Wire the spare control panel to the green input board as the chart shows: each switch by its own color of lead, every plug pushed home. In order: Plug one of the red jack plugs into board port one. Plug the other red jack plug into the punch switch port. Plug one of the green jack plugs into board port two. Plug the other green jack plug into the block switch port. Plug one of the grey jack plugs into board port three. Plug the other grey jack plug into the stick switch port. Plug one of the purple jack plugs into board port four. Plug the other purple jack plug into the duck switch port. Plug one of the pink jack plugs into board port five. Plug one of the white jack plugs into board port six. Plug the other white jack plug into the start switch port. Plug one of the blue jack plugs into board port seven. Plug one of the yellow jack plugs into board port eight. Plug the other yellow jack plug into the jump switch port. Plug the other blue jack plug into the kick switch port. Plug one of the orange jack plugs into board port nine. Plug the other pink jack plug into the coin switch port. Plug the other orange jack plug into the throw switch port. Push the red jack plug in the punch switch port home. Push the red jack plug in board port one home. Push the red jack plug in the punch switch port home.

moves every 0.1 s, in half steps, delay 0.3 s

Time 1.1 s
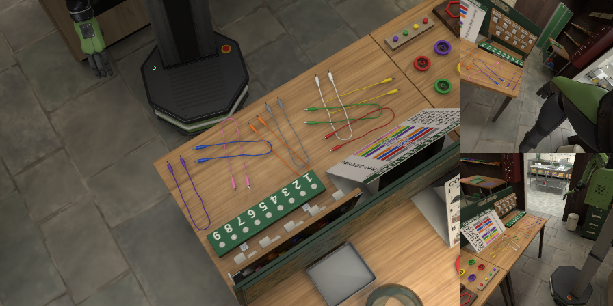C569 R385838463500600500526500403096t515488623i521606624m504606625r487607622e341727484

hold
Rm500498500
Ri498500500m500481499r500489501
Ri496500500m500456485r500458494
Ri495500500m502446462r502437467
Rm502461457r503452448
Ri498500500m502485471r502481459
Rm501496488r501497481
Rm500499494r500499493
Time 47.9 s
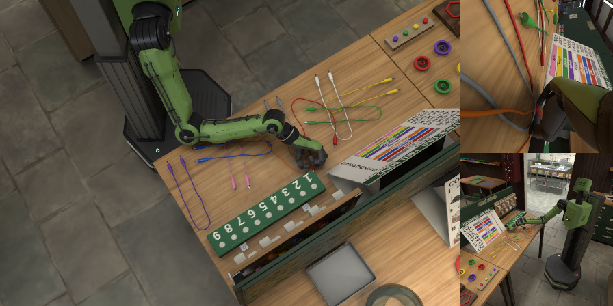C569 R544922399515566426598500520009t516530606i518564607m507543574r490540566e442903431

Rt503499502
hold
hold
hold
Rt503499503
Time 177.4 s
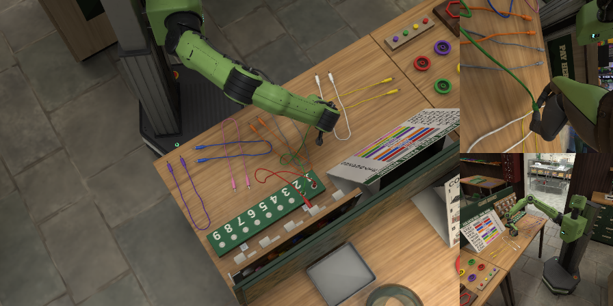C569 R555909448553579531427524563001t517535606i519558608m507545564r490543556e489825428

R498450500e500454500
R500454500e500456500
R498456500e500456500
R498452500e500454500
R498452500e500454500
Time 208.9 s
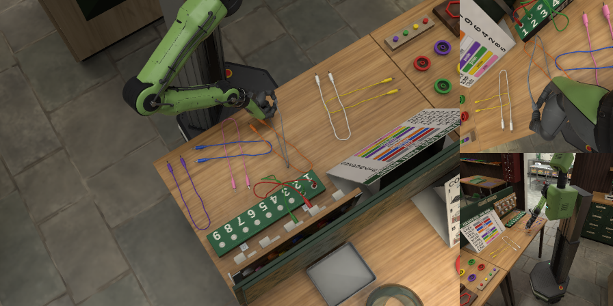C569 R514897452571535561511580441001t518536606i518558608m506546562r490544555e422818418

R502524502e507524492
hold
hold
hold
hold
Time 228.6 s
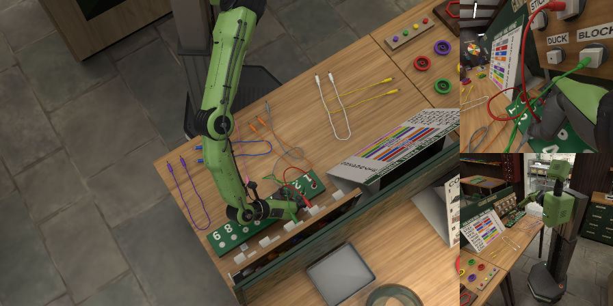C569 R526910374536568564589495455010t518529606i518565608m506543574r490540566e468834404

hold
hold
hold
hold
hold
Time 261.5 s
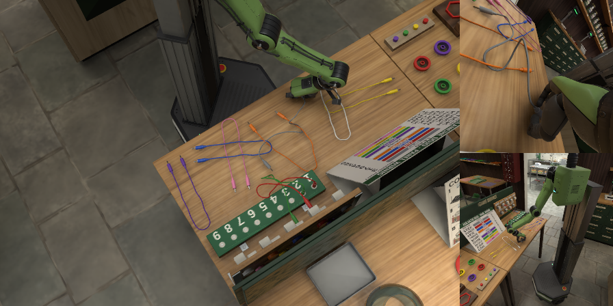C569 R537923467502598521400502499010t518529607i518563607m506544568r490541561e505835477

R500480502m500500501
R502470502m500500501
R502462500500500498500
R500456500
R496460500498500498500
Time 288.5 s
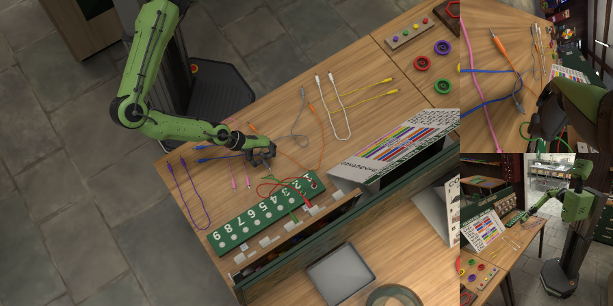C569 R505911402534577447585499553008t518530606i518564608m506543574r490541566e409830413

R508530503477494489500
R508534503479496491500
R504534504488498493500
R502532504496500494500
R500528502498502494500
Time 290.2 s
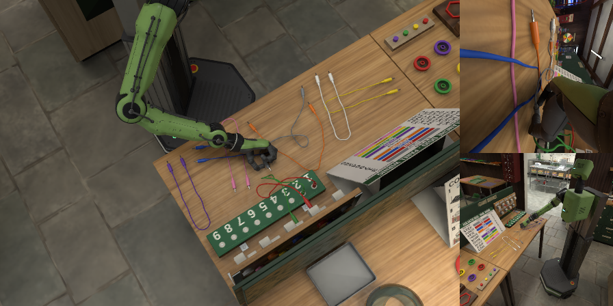C569 R507922402543563435584500555008t516530606i518564607m506543574r490541566e404855429

Rt501504501i500496501
hold
Rt501504500i500495500
Rt501503500i501495500
Ri501495500
Rt501499500i501495500
Rt501497500i501495500
Rt501499499i500499499
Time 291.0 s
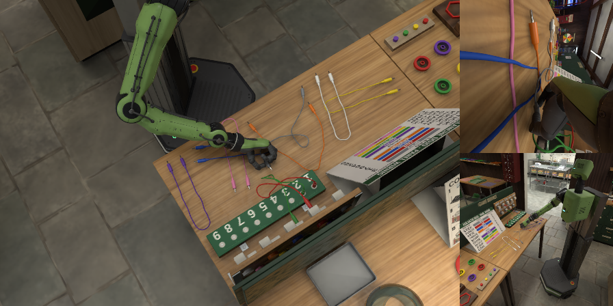C569 R507922403543562435583499555003t517534607i518561608m506543574r490541566e404855429

R496506494t501507496i501493496m500500499r500500499
Rt502516492i503486491m500500497r500500497
R496504496t503520489i504482488
Rm500500497r500500497
R498496496i504481488m500500497r500500497
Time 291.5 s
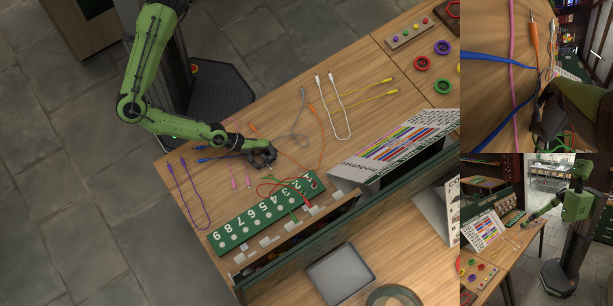C569 R507922403543563435584499555001t517534605i518558607m507543574r490541566e404855429

R498486496502500504500m500500497
R500474500502498506500t502517490i503483489m500500497r500501497
R500466502502498506500t501513493i502487492m500500497
R500470500500498506500t501508495i501491494m500500497r500501497
Ri499491495m500500497
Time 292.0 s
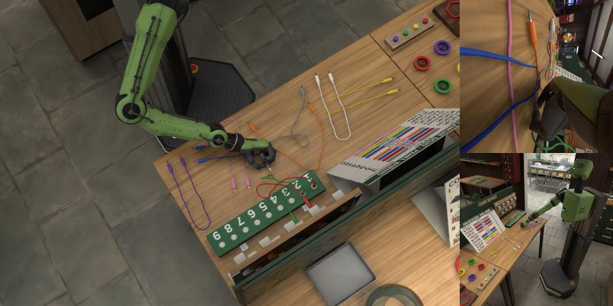C569 R506921402542564435584500555000t518535606i519558608m507543569r490541561e404852428

R500496500t502507496r500501497
Ri502492495m500501498
hold
hold
hold
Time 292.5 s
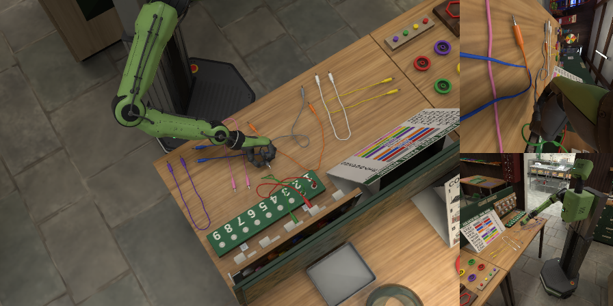C569 R506915402541566436583503556001t518535606i518557608m507543564r490542557e404845422

hold
R496492498522496495500
R492486495544492493500t501507497i500493496m500501500
R485482491556490494500i500494496
R481482489558492498500t500505497i500495497
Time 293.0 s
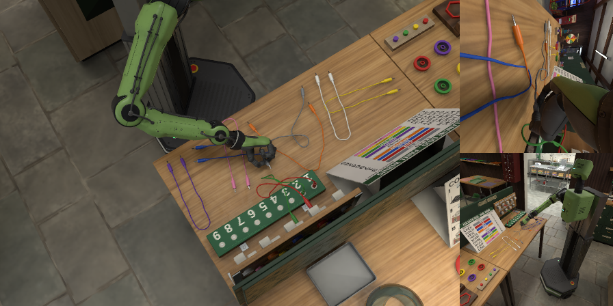C569 R506915402541566436583503556001t518535606i520557608m507544563r490543556e405845422

R473480482560496502500
R462478476561498506500t500506497i501494497
R450478469561502510500t501507497
R442478466561508512500i501493496
R439478462559514514500t501508496
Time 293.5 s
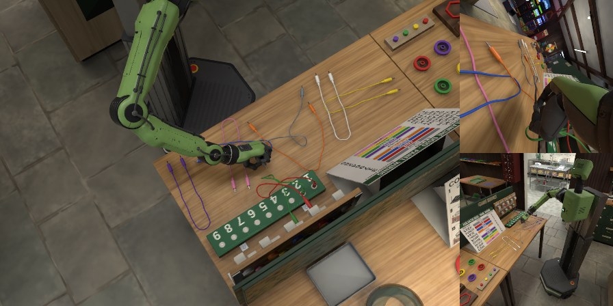C569 R502912401547585476579472555001t518535606i518557608m507545563r490543556e409829412

R439476462555518516500t501509496i502492495
R446474463551522521500
R452474463550524525500t501510495i502491495
R456476465546528529500t501510496
R456476465544530531500
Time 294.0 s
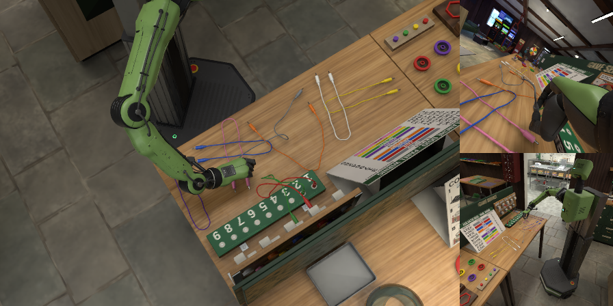C569 R487906393537590521586458527001t518535606i519557608m507545563r490543556e412824410

R452474463546530529500t501508497i501492496
R448474463546530527500t500505498i500494497
R444472466546532525500t500504498i500495497
R446468469544530523500t501505497i501494497
R465480482527520514500t501506496i501493496
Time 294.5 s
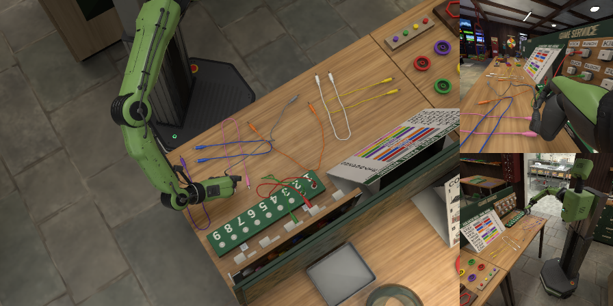C569 R473899384525582552597477489001t518535606i519557608m507545563r490543556e413821409

R488492495t501506497i501494497
Rt501505498i501495497
Rt501504498i501496498
Rr500500501
Rt500504498
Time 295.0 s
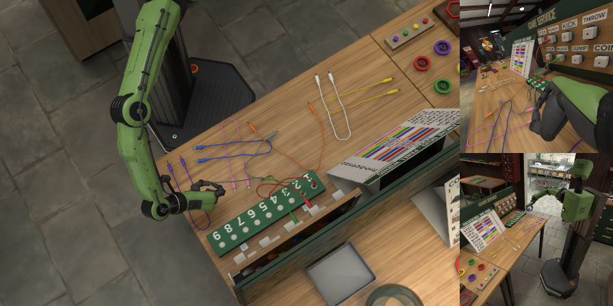C569 R463893379526568569594499465001t518535606i518557608m507545563r490543556e413821409

Rm500499501
hold
hold
hold
R500504502
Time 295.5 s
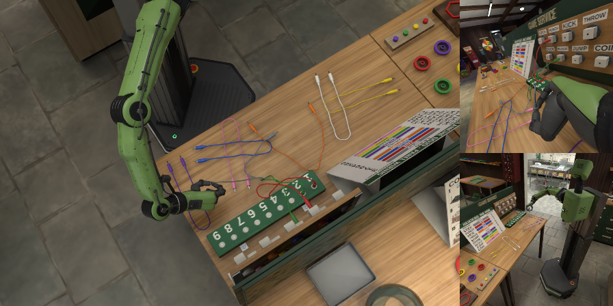C569 R463893379526568569594499465001t518535606i519557608m507545563r490543556e413821409

R500516502e500516500
R500534502e500532500
R500546500e500544500
R500548498e500546500
R500540498e502544500
R500526500e502530500
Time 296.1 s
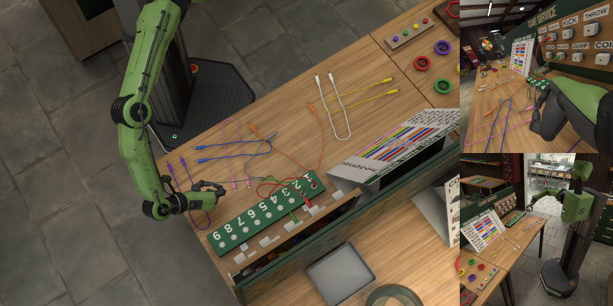C569 R463896379526568568594499465001t518535606i519557608m507544564r490543556e412825409

Re502512500
hold
hold
hold
B500500500
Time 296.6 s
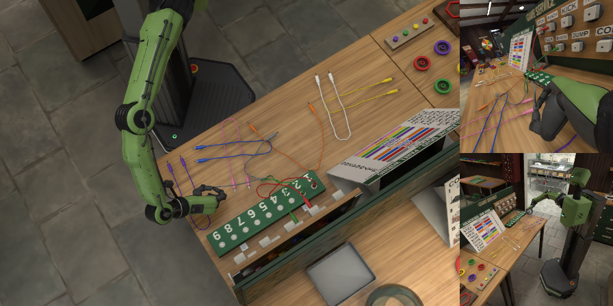C569 R463905379526568569594499465001t518535606i519557608m507544564r490543556e413834409

B506500499
B518500495
B533499486
R510502499 B545498475
R504502498 B554498473
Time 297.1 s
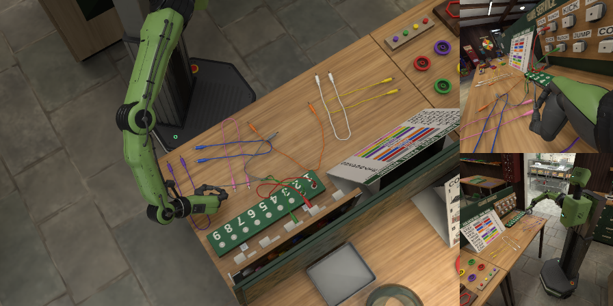C569 R466905379526568569594498467001t518535606i519557608m507544564r490543556e414834409

B559497473
B559497473
B555497477
B546497482
R498498502 B533497486
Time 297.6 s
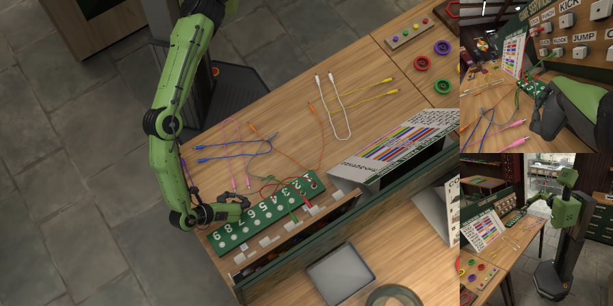C569 R483905371529568567592499461001t518535606i519557608m507544564r490543556e433834404

B518497493
hold
R496498502
hold
hold
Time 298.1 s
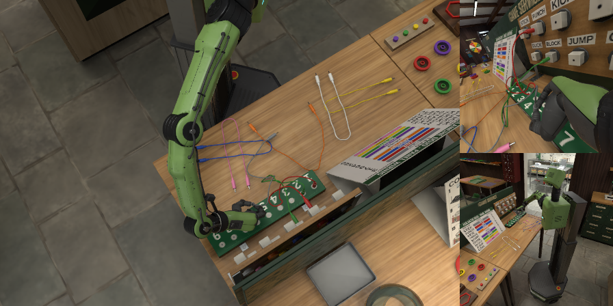C569 R494905365532568566590499457001t518535606i519557608m507544564r490543556e446834400

hold
hold
hold
B500500500
hold
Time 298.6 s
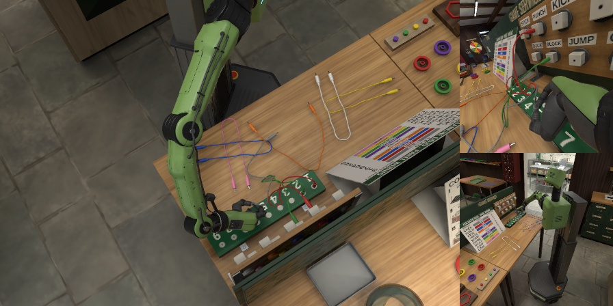C569 R494905365532568566590499457001t518535606i519557608m507544564r490543556e446834400

hold
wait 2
R550504495490500505500
R598508492480500507500
R617508505479498509500t501505498i501495497
R608508521481496509500t501506498i501494497
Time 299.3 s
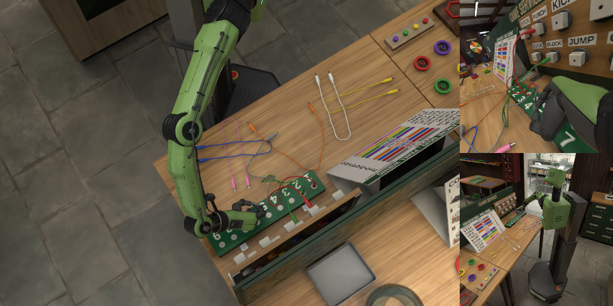C569 R495905365532569565590499457001t518535606i519557608m507544564r490543556e446834400

R590508534484494507500t501507497i501493496m500501499
R568506536488496503500t500508496i501492496r500500499
R540504525492496501500t501509496
Rt501510495i502491495
R504500502498500502500t501508496
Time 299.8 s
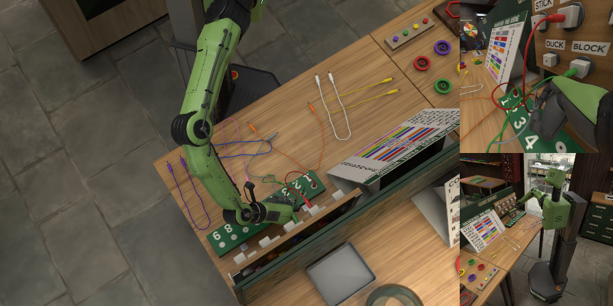C569 R522908369525581554592498460001t518535606i518557608m507545563r490543556e455825395

Rt501509495
Rt501510495
Rt501506497i501494497
R502498502t500504498i500495498
hold
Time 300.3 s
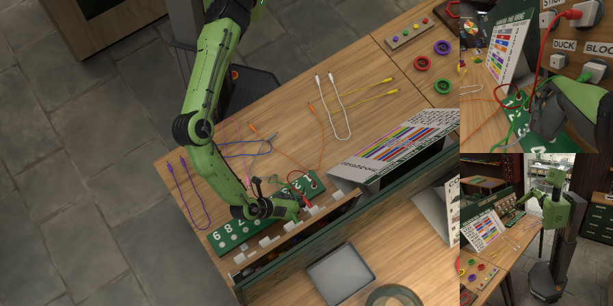C569 R524908371524582553592498461001t518535606i519557608m507545563r490543556e455824395

Rr500500501
Rm500499501
hold
hold
hold
hold
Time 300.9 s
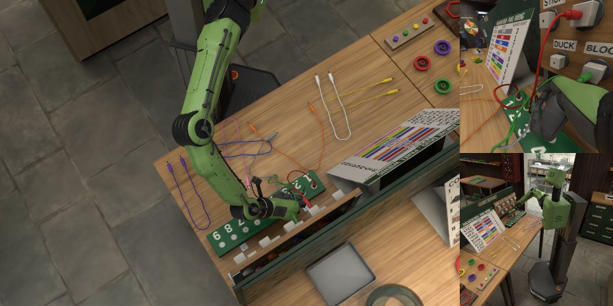C569 R524908371524582553592498461001t517535606i518557608m507545563r490543556e455824395

hold
R500502500500502496500
R500504500501506492500
R500506500
R500506500500504498500
R500508500500506500500
R500510502500506500500
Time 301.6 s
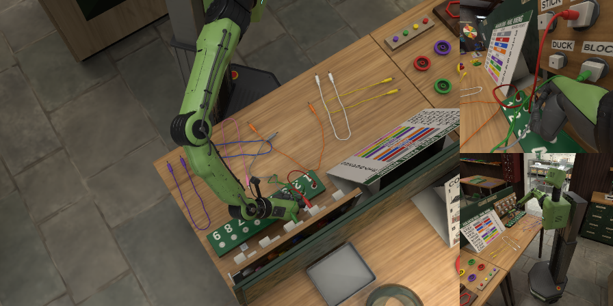C569 R525909371529580553591495458001t517535606i518557608m507544564r490543556e453827396

R498510502498506500500
R500508500500504500500
R500504500
hold
hold
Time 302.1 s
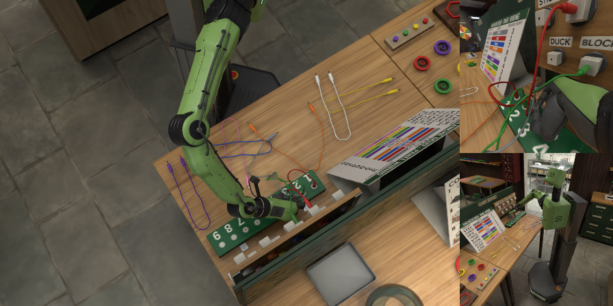C569 R525911371531580551589494454001t517535606i518557608m507544564r490543556e452828397

R498506500500504500500t501508496i502492495m500500501r500500501
R498510498498506500500t502513493i503488492
R500510502t502517490i503484489
R500508504500502500500t502519489i504482489m500501499r500500499
R500508502500504500500t502521487i504481487
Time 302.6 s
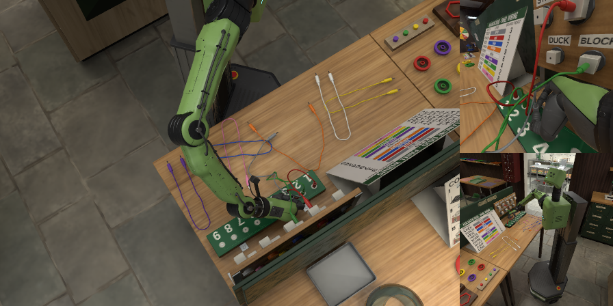C569 R524912370532580550588495452001t518535606i519557608m507544564r490543557e451829397

R502508500500506500500
R500510500m500500499
R498510502500504500500
R500510502
R500510502
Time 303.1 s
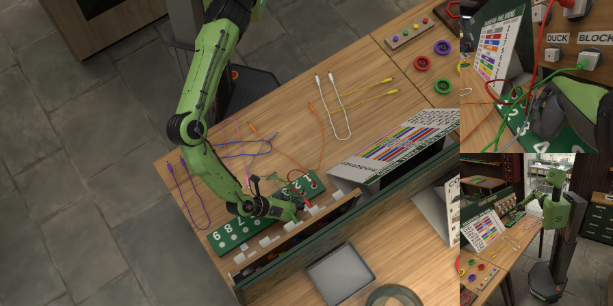C569 R525913370534580549586494449001t518535606i519557608m507545563r490543556e450830397

R500508502500502500500
hold
hold
hold
R500504502t501511495i502489494
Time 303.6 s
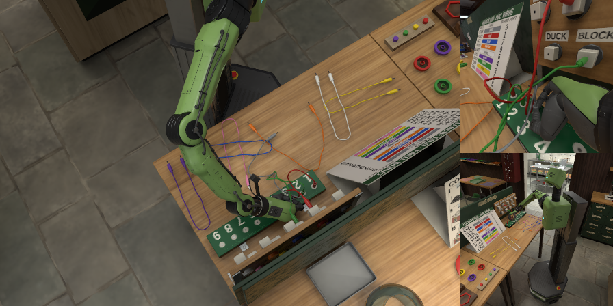C569 R525914370535580548585494448001t518535606i519557608m507545563r490543556e450831398

R498502498500498500500t499500500i500499500
R485496489500496500500t499498500i499501500
R468490476502496500500t499497500i499503500
R442484464506494500500t500495500i499504500
R417478461508492499500i499506499m500499504r500499503
R400474472512488497500m500498507r500498506
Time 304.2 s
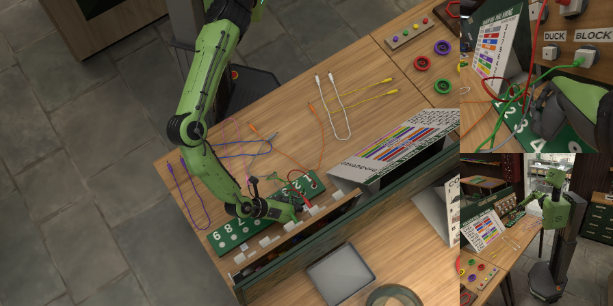C569 R523914368534580549586494449002t517534606i519558608m507545563r490543556e450831398

R391472491514486495500m500498508r500498507
R391472519520480493500m500500506r500499505
R402474540522478493500m500501504r500500504
R440484532516486495500
R479494515506494500500m500500502
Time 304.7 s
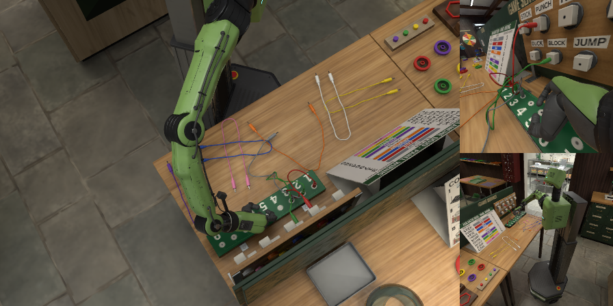C569 R495907364530573561591496459008t517530606i518564607m507543571r490540564e447833399

hold
hold
hold
hold
hold
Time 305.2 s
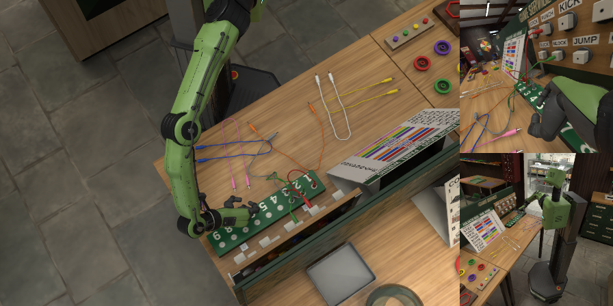C569 R488905368527568568594497465009t517530606i518564607m507544574r490541566e445834400

hold
B492500503
B479500509
B464500515
R492496503 B453499519
B444499523
B440499525
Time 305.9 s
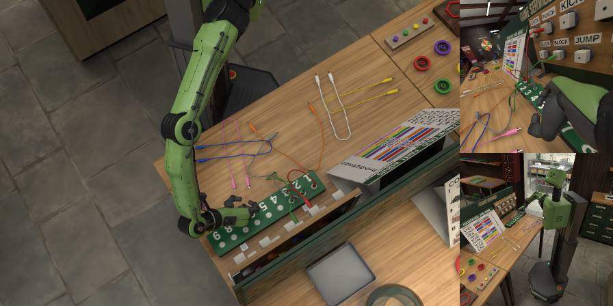C569 R487905369526568568594498466009t517530606i518564607m507544574r490541566e444833401

R502500500 B440499525
B445499525
B453499521
B465499515
R502502500 B479500509
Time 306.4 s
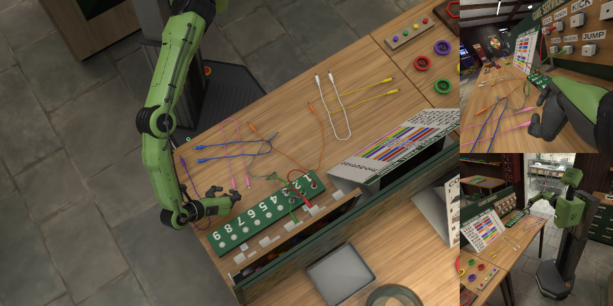C569 R471904379521568570597497474009t517530606i518564607m507544574r490541566e426833406

hold
hold
hold
hold
hold
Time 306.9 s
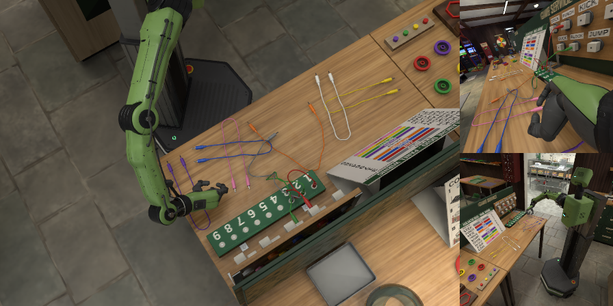C569 R462904383517568571598497479009t517530606i518564607m507544574r490541566e416834408

hold
hold
R518494523493480486500
R531486546484460473500
R542478555482452467500
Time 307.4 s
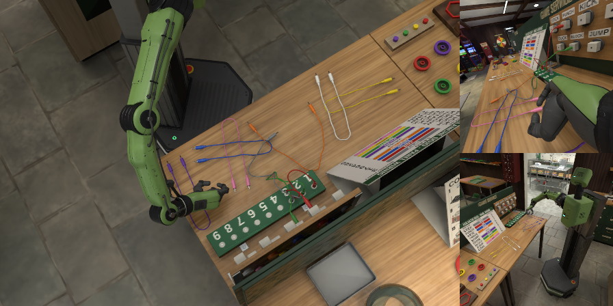C569 R463904383517568571598497479009t517530606i518564607m507544574r490541566e416834408

R544472555484452467500
R546466553486452465500
R545464551486452465500
R543464549486454465500
R537466548484454465500
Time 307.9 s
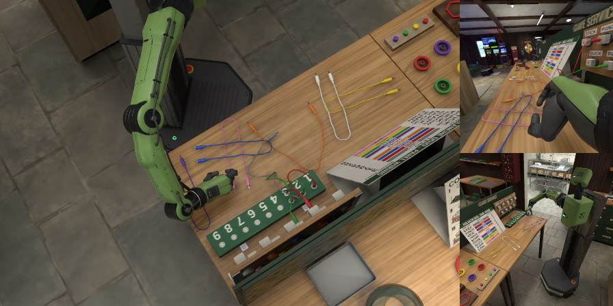C569 R471901393510574567596475512009t517530606i518564607m507544574r490541566e420830407

R533470546484454465500
R529472544484454465500
R529476540484454465500
R529478538484454465500
R533476538486454463500
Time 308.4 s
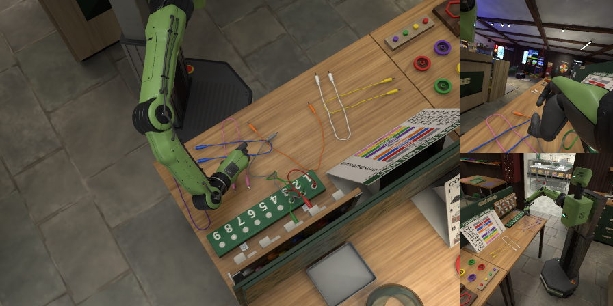C569 R481892405507580559569453555009t517530606i518564607m507544574r490541566e429822404

R536474536486454463500
R540474533486454465500
R544474533486454465500
R546474533486454463500
R548474533488454463500
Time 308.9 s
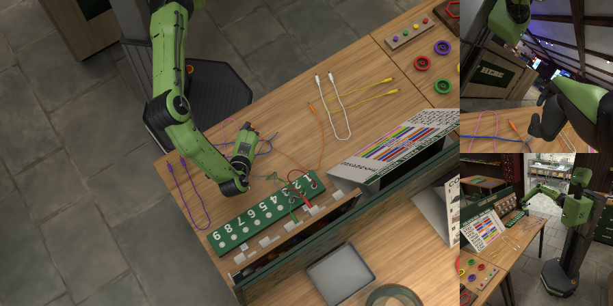C569 R490886415512586550521449583009t517530606i518564607m507544574r490541566e442811404

R550474535488454463500
R552472535488454463500
R552470537490454463500
R550470535490456467500
R531480522495472478500
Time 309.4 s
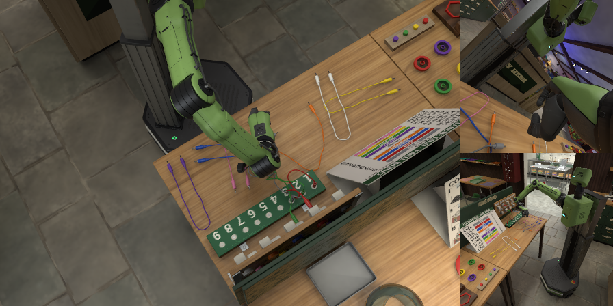C569 R503879424521587545468462587009t517530606i518564607m507544574r490541566e459799408

R511492509497490492500
hold
hold
hold
hold
